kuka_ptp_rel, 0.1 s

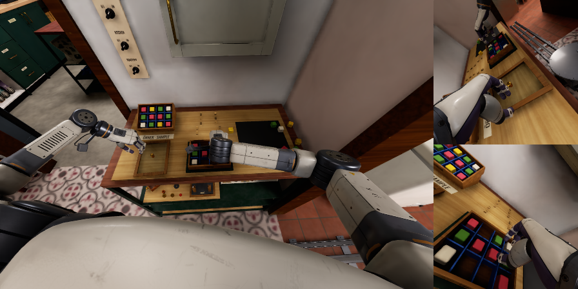R joints 59 10 -90 101 14 -80 81, 501 101 82, 16 4 -99, 96 24 16, 17, tips 16 24 125, 15 70 126, 6 44 74, -10 40 66, -21 39 60. L joints -6 69 -2 89 106 -72 -81, 412 459 70, 0 0 -100, -32 95 0, 25, tips 14 -27 124, 24 -67 125, 7 -67 126, -10 -40 66, -21 -39 60. Torso joints 782. Base. Camera 121 15 643, 57 11 -81, 20 -98 0

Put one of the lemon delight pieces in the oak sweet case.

R: PTP_REL {A1 1.71, A2 0.59, A3 0.58, A4 -3.16, A5 3.52, A6 3.34, A7 -2.64}
R: GRIP(21.2)
R: SET_thumb({thumb_x -0.1, thumb_y -1.6, thumb_z 0.0})
R: SET_index({index_x 0.1, index_y 1.2, index_z 0.0})
L: PTP_REL {A1 -0.03, A2 0.03, A3 0.06, A4 -0.02, A5 0.05, A6 -0.03, A7 -0.03}
L: GRIP(25.6)
